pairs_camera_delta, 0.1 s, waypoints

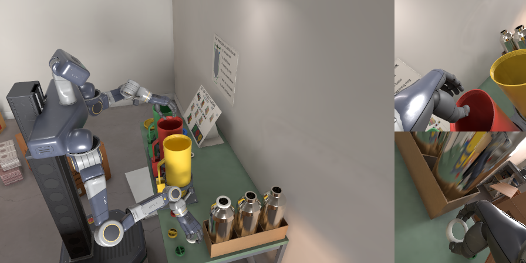R -20 479 1252, -1 82 57, 75 38 -54, 50, tips 15 13 124, 24 78 125, 7 78 125, -10 43 56, -22 41 51. L -149 -81 1423, 35 76 54, -94 28 22, 33, tips 15 -23 124, 21 -71 125, 4 -71 125, -13 -72 122, -27 -73 109. Base. Camera 1779, 2 -82 -57

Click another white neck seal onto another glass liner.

R: position x=-6 y=-54 z=-16 rotation rx=+0.5 ry=-0.7 rz=+0.1 grip=-15 thumb thumb_x=+1 thumb_y=+17 thumb_z=-2 index index_x=-2 index_y=-10 index_z=-1 middle middle_x=+0 middle_y=-9 middle_z=-2 ring ring_x=+0 ring_y=+0 ring_z=+0 little little_x=+0 little_y=+0 little_z=-1 | L: position x=+0 y=+0 z=+0 grip=+1 thumb thumb_x=+0 thumb_y=+0 thumb_z=+0 index index_x=+0 index_y=+0 index_z=+0 middle middle_x=+0 middle_y=+1 middle_z=+0 ring ring_x=+0 ring_y=+0 ring_z=+0 little little_x=+0 little_y=+1 little_z=+0 | base forward=+0 left=+0 turn_left=+0.0
